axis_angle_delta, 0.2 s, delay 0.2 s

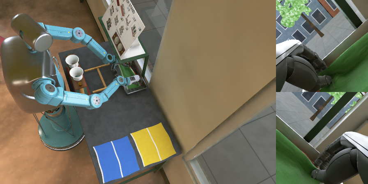R 695 -122 37, 43 1 -90, 90 0 43, 9, tips 15 33 124, 21 56 125, 4 57 125. L 685 68 34, 42 0 -91, -91 0 -42, 6, tips 16 -37 124, 21 -59 126, 4 -58 124. Base. Camera 191 -925 1500, 28 43 -86, 92 -38 10

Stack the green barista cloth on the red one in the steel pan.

right position: -0.1 0.0 0.0; gripper: 2.1; thumb: 0.0 -0.3 0.1; index: 0.0 0.9 0.0; middle: 0.0 0.8 0.0
left position: 0.5 0.0 0.0; gripper: 2.1; thumb: 0.0 0.8 0.1; index: 0.0 -0.5 -0.1; middle: 0.0 -0.7 0.0
base: 0.0 0.0 0.0
